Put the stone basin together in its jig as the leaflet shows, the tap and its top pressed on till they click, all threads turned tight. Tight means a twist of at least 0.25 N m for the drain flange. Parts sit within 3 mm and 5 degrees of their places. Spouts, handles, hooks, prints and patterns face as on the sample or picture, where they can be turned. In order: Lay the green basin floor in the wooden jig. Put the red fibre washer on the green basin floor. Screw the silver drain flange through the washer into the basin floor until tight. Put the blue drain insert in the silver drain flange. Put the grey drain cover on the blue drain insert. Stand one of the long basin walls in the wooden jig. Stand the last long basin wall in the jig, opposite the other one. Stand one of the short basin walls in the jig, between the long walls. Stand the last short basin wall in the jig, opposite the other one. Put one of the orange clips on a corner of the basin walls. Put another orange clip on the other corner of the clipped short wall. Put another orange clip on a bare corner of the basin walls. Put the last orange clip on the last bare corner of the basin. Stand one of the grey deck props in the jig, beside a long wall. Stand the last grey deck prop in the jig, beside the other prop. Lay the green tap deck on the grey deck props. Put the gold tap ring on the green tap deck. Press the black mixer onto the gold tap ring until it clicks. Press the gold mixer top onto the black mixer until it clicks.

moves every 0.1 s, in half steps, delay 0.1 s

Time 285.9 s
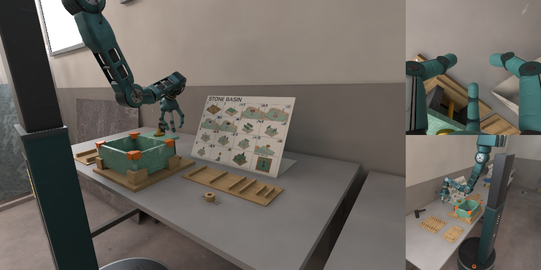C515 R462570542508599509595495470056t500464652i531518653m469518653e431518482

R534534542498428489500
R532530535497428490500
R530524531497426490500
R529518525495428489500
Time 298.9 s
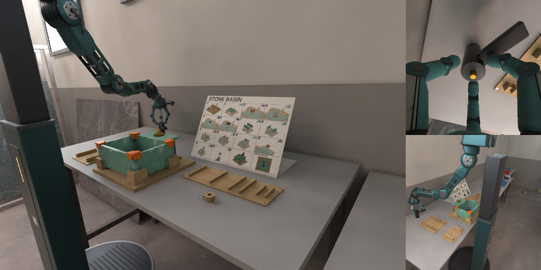C515 R433575610500600500427500432039t500473653i524514653m476514653e392510539

Rt500512495i485491492m516491492
Rt500527484i467481476m534481475
Rt500540471i454474455m546473454
Rt500541469i454473452m547473451
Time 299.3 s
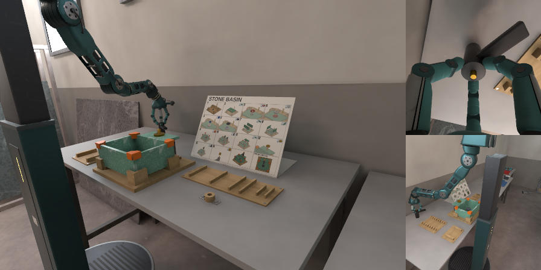C515 R433576610500600500427500432031t500476652i521512652m480512652e392510539

Rt500540470i454473453m546473452
Rt500539471m546474453
hold
Rt500539472
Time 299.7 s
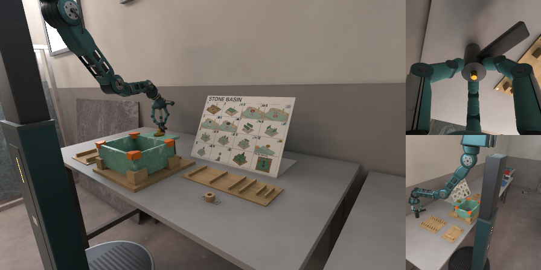C515 R433576610500600500427500432030t500477651i521512652m480512651e392510539

R500494500
R500478500
R501458496500502500500
R505450469500510500500
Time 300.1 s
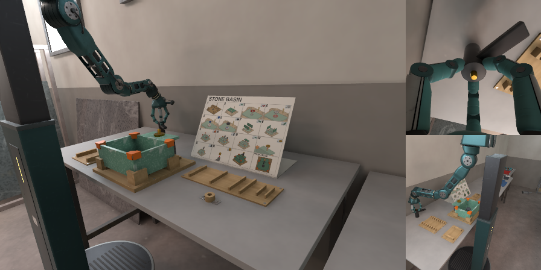C515 R433572610500600500427500432030t500477651i521512652m480512651e392510538

R508450435500518500500t500541470i453473450m547473450
R513452401500528500500t500541469i452472448m548473448
R519452381500534500500
R518454370499538501500
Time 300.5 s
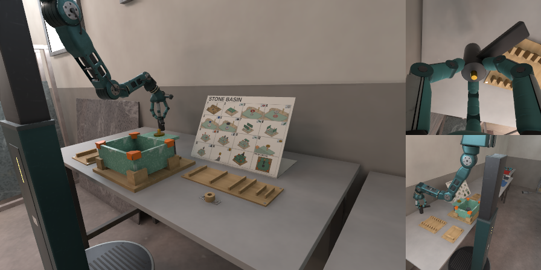C515 R435563596500600501417501444030t500477651i521512652m480511651e390515530

R518456367499540501500
R520456365497540500500
R518456367497540500500
R520454368497540500500
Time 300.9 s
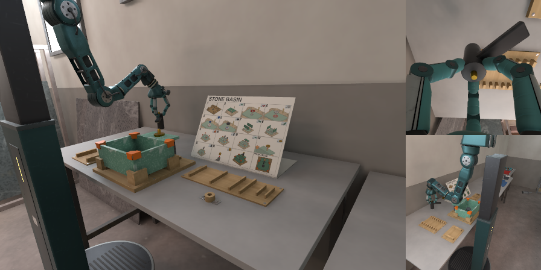C515 R439553564500600501404500472030t500477651i521512652m480511651e385522512

R521456367497540500500
R521456364497540500500
R520456365499540501500
R518454367499538501500
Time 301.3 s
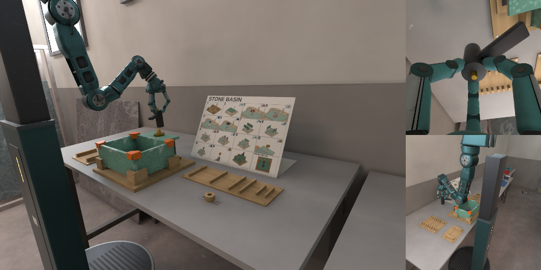C515 R443544537500600501400500501030t500477651i521512651m480511651e383524503

R520456368497538500500
R518458375497538500500
R519462384497534500500
R515468402497528500500
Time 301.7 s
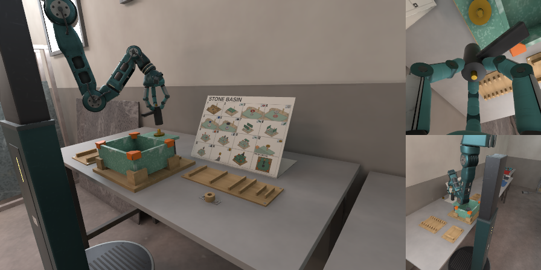C515 R446536514500600501403500524030t500477651i521512651m480511651e384524500

R512478419497524500500
R509496448497516500500
R507512470497510500500
R501514487
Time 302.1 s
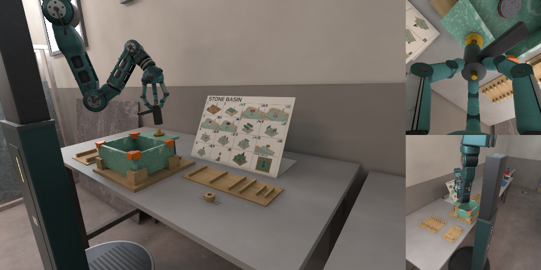C515 R449534499500600501407500538030t500477651i521512651m480511651e387524498

R500504494
hold
hold
hold
R501498501499500504500
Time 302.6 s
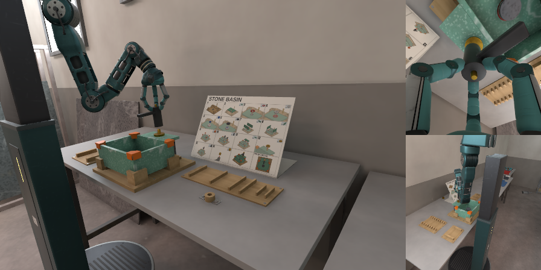C515 R449535498500600500408500539030t500477651i521512651m480511651e386524497

R501500501499502507500
R501502501
R500506500
R499510501
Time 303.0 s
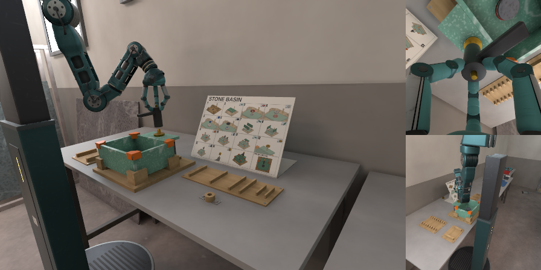C515 R449536498497600500408497540030t500477651i521512651m480511651e387524497

R497510500
R500510500
R500510500
R500510500
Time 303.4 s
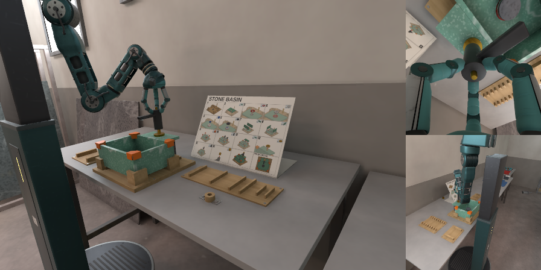C515 R449539498497600500408497540030t500477651i521512651m480511651e385524497

R500508500
R499508499
R499510499
R500510500
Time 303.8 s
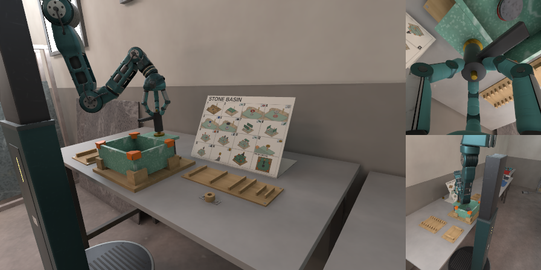C515 R449541498497600500408497540030t500477651i521512651m480511651e383524497

R500510500
R500508500
hold
Rt500541470i452473447
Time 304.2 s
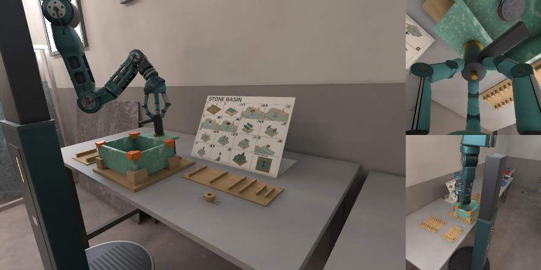C515 R449543498497600500408497540030t500477651i521512651m480511651e382524496

R500498500
hold
R500500500
R500506500
R500514500
R500522500
R500526500
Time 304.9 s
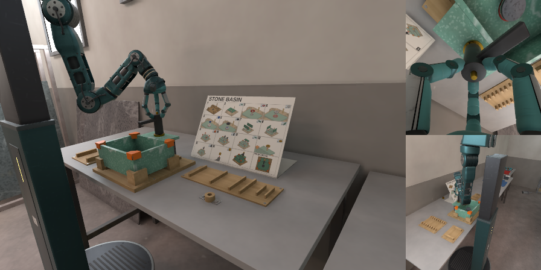C515 R449544498498600500408498540030t500477651i521512651m480511651e382524496

R500530500t500541469i452473451m547473450
R501532501
R501532501
R501530501
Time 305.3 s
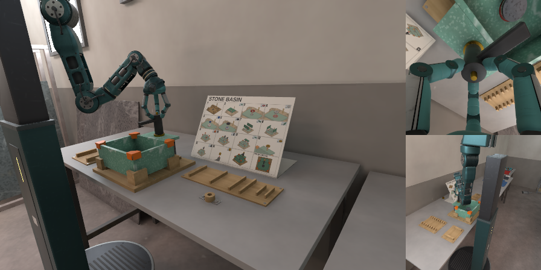C515 R449544498499600499408499540030t500477650i521512650m480511650e381524496

R503524500
R501516501
R501508501
R501504499
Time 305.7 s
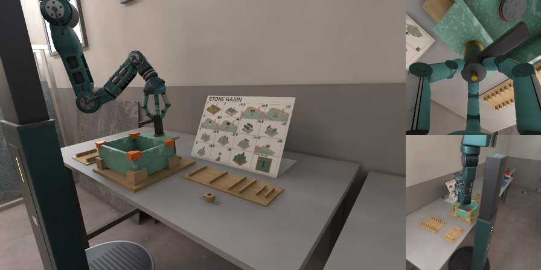C515 R449544499498600499408498540030t500477650i521512650m480511650e382525496

R501502499
hold
hold
R501500499
R500496500
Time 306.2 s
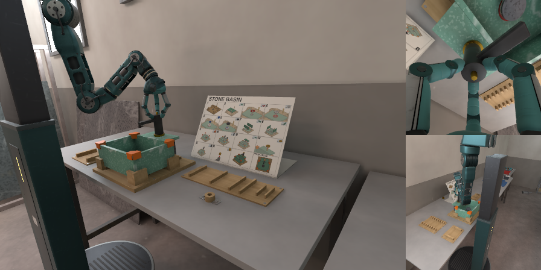C515 R449544499498600500408498540030t500477650i521512650m480511650e382525496

hold
R500494500
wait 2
R500498500t500523488i470483481m530483481
Rt500499500i499500500m501500500
R500500500i501500500m500500501
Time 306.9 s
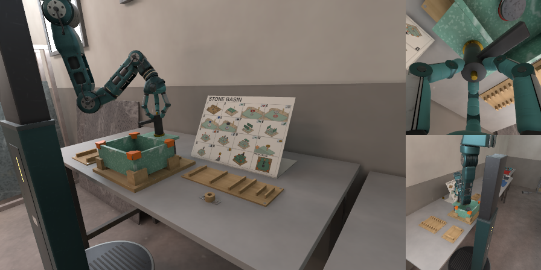C515 R449544499497600499408498540031t500477650i521512651m480512651e382524496

Rt500499500m499500500
Rt500499499i501500499m500500499
Rt500498500i501501500m499501499
Ri501501500
Rt500499500
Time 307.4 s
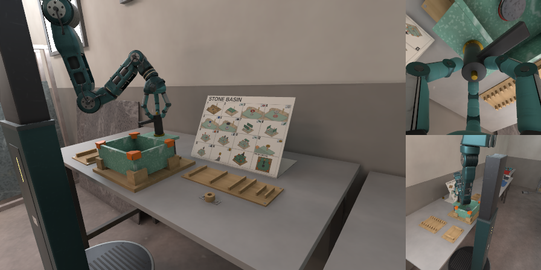C515 R449544499497600499408498540038t500473650i524514651m477513651e382524496

Rt500501500
hold
Rt500501500i501501500
hold
hold
R500502500
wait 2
Rt500498500i503502500m498501500
Rt500493501i507504501m493504501
Rt500492502i509505502m493504501
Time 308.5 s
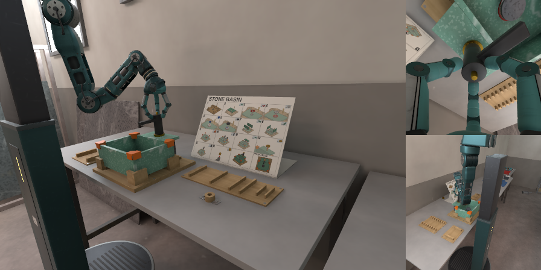C515 R449544499497600499408498540042t500472650i526515650m475514651e382524496

Rt500493502i510506502m494504501
Rt500496501i509505503
Ri509505502
Ri508504502
Ri507504502
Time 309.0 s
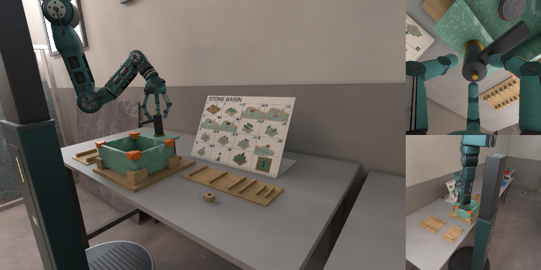C515 R449544499497600499408498540056t500464652i532519652m469518652e382524497

hold
hold
Ri506503502
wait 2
R499486499t500504500i498499501m504498500
R500466500i497498500
R509446508500498497500
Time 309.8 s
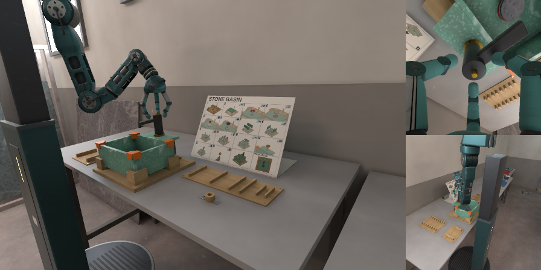C515 R449541499497600499408497540052t500467652i532519653m472516652e384524497

R520440522t500499500i498499499m499500500
R540456548499496496500t500508498i489494497m509495497
R560478570499494493500t500501500i498499500m500500501
R572492581497492492500t500505499i493496498m507496498
